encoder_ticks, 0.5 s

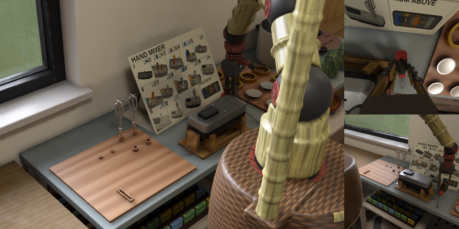R joints 45 55 28 55 -7 45 -47, 517 -511 61, -11 -2 -99, 13 -99 0, 31. Torso joints 377. Base. Camera -334 888 1038, 53 -64 -55, -75 -66 5
2555,2677,2363,2678,1971,2563,1511,31,377,0,0,2048

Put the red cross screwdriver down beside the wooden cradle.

2567,2697,2377,2672,2035,2495,1453,25,377,0,0,2048
